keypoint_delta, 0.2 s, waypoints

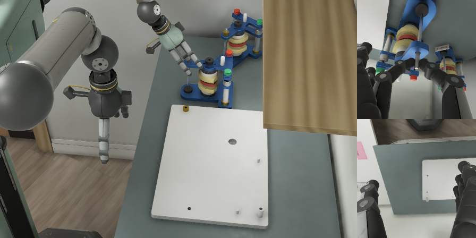R -163 844 823, 0 100 0, 9 0 100, 126, tips 0 -75 145, 23 74 147, 0 74 147, -23 74 147. L 29 1047 1394, 54 84 10, -26 5 96, 3, tips 0 12 145, 23 -77 145, 0 -9 147, -23 -80 144. Base. Camera 1223, 0 70 72, 100 0 0

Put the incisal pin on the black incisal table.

L502499502498502494496502502t500495498i500500500m500510496r500500500 B500500500
